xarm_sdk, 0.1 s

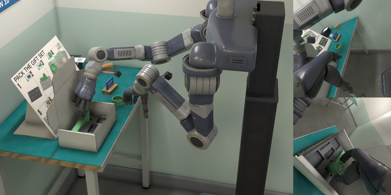R 582 40 76, 33 5 -94, -14 99 0, 49, tips 15 15 124, 24 79 125, 6 78 125, -10 39 64, -21 39 59. L 352 6 93, 0 0 -100, -64 76 0, 96, tips 15 12 123, 21 -106 124, 4 -106 125, -13 -107 122, -28 -104 102. Base. Camera -47 1458 1057, 21 -83 -52, -97 -23 -3
right.set_servo_cartesian([582.3, 39.7, 75.6, -179.9, 19.7, -171.8])
right.set_gripper_position(430)
right.move_thumb(15.1, 15.0, 124.4)
right.move_index(23.7, 78.8, 125.5)
right.move_middle(6.4, 78.3, 125.3)
right.move_ring(-10.1, 39.4, 63.9)
right.move_little(-21.4, 39.2, 58.6)
left.set_servo_cartesian([352.0, 6.3, 93.3, -179.8, 0.0, -139.9])
left.set_gripper_position(850)
left.move_thumb(15.1, 12.0, 123.1)
left.move_index(21.1, -105.7, 124.2)
left.move_middle(4.0, -106.2, 125.3)
left.move_ring(-12.5, -106.9, 121.5)
left.move_little(-28.1, -104.4, 102.2)
base.move(0.0, 0.0, 0.0)

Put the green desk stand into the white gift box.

right.set_servo_cartesian([582.4, 39.9, 99.9, -179.9, 19.7, -171.7])
right.set_gripper_position(433)
right.move_thumb(15.1, 15.1, 124.5)
right.move_index(23.6, 79.0, 125.5)
right.move_middle(6.4, 78.4, 125.2)
right.move_ring(-10.2, 39.8, 64.4)
right.move_little(-21.3, 39.3, 59.7)
left.set_servo_cartesian([352.1, 6.4, 93.3, -179.9, 0.0, -139.9])
base.move(-0.2, 0.0, 0.0)
